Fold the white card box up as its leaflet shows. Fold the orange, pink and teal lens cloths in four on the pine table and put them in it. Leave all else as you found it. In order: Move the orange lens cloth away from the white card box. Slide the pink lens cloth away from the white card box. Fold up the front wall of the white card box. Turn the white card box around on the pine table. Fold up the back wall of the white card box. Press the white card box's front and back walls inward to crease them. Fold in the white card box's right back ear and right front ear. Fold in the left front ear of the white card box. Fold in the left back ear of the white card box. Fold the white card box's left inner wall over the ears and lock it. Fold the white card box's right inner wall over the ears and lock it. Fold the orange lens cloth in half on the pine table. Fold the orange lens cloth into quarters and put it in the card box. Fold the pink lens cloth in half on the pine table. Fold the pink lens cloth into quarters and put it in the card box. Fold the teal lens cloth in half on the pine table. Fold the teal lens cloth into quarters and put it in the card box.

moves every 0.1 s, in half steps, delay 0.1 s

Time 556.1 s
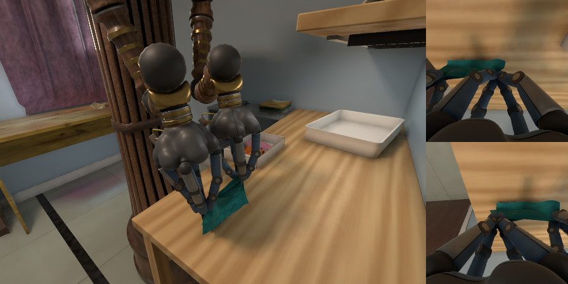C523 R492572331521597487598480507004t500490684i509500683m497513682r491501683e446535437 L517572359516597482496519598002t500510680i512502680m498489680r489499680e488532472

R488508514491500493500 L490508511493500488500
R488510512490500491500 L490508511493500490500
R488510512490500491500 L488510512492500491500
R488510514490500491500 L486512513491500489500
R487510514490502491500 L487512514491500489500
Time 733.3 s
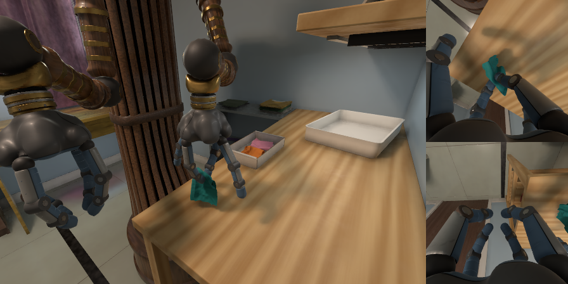C523 R438560316520596482598481509032t500474679i526500679m500526679r474500679e405524426 L494571357496600495567506574000t500506680i616500677m500487680r384500677e514509464

L512506512495498504500
L511508515495498504500
L511508515493500505500
L512508517493500505500
L513508516493500505500
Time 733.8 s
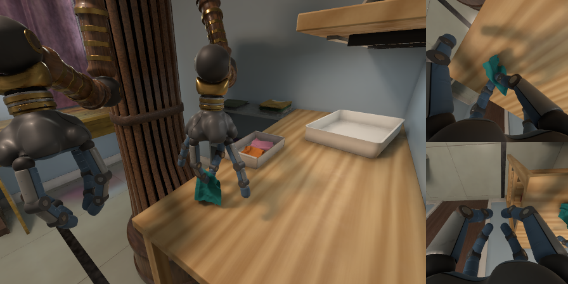C523 R438560316520596482598481509032t500474679i526500679m500526679r474500679e405524426 L497573360491599490566513574000t500506680i616500677m500487680r384500677e513513472

L514510518493500505500
L512512519492500506500
L514512518492500508500
L514512518492500508500
L513512520492500506500
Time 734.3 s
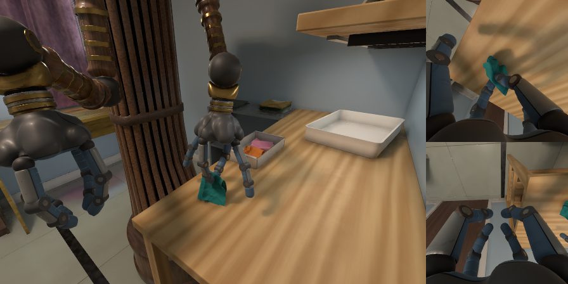C523 R438560316520596482598481509032t500474679i526500679m500526679r474500679e405524426 L501576364485598484565522573000t500506680i616500677m500487680r384500677e511517481

L513514520492500506500
L514514518492500506500
L514512518492500506500
L515512520492500508500
L515512520492500508500
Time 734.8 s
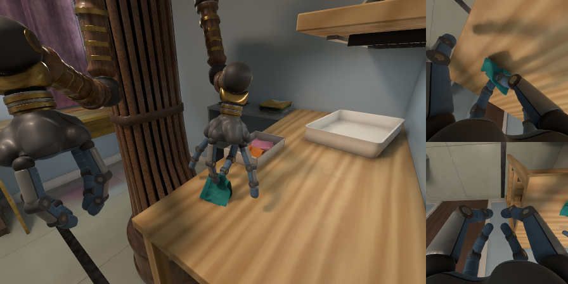C523 R438560316520596482598481509032t500474679i526500679m500526679r474500679e405524426 L504580368480595476563531571000t500506680i616500677m500487680r384500677e508520490

L515512520492500506500
L514512522493500505500
L513510520493500505500
L515510520493500505500
L514508518493498505500
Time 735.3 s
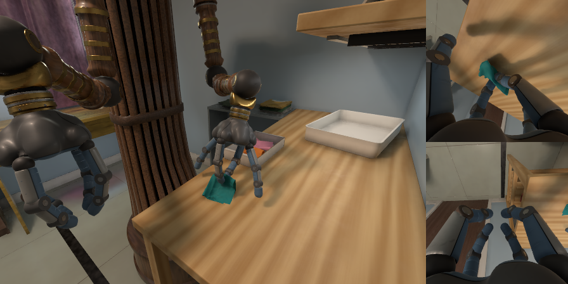C523 R438560316520596482598481509032t500474679i526500679m500526679r474500679e405524426 L508584373474592470561540568000t500506680i616500677m500487680r384500677e504522496

L514508518493498505500
L512508517495500504500
L509508516495500504500
L511506515495500504500
L510504513
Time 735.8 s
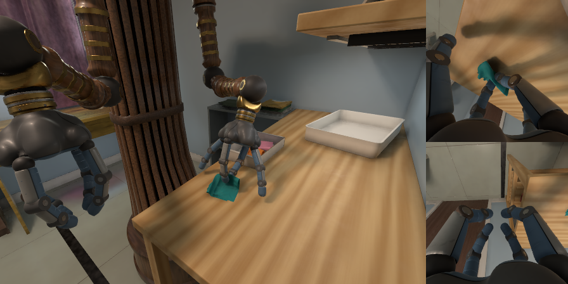C523 R438560316520596482598481509032t500474679i526500679m500526679r474500679e405524426 L512586377470589465559546567000t500506680i616500677m500487680r384500677e501523501

L506502508498500501500
hold
hold
hold
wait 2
L498490501502500499500
